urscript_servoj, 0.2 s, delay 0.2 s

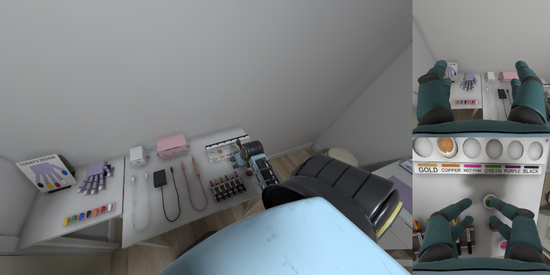R joints -21 6 22 116 9 -81 86, 342 -405 867, 25 -16 -96, -24 -97 10, 30, tips 19 -23 131, 19 23 131, -19 23 131, -19 -23 131. L joints 8 41 40 142 71 -88 104, 437 317 1331, 88 -31 -37, -28 -95 14, 112, tips 19 66 131, 19 -66 131, -19 -66 131, -19 66 131. Torso joints 839. Base. Head -33 50. Camera 116 -41 1535, 54 -35 -76, -54 -84 0
servoj([-0.3696, 0.0999, 0.3869, 2.0202, 0.1496, -1.4146, 1.4958]) # right
rq_move(187) # right
set_thumb([0.019, -0.023, 0.131]) # right
set_index([0.019, 0.023, 0.131]) # right
set_middle([-0.019, 0.023, 0.131]) # right
set_ring([-0.019, -0.023, 0.131]) # right
servoj([0.1377, 0.7069, 0.6966, 2.4832, 1.2442, -1.5328, 1.8124]) # left
rq_move(0) # left
set_thumb([0.019, 0.066, 0.131]) # left
set_index([0.019, -0.066, 0.131]) # left
set_middle([-0.019, -0.066, 0.131]) # left
set_ring([-0.019, 0.066, 0.131]) # left
set_torso([0.839])
set_base([0.000, 0.000, 0.0000])
set_head([-0.5684, 0.8698])

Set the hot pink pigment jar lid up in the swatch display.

servoj([-0.6665, 0.0272, 0.5061, 2.1783, 0.1937, -1.3269, 1.4252]) # right
rq_move(184) # right
set_thumb([0.019, -0.024, 0.131]) # right
set_middle([-0.019, 0.024, 0.131]) # right
servoj([0.1367, 0.7059, 0.6976, 2.4840, 1.2439, -1.5333, 1.8120]) # left
set_base([0.000, 0.000, -0.0002])
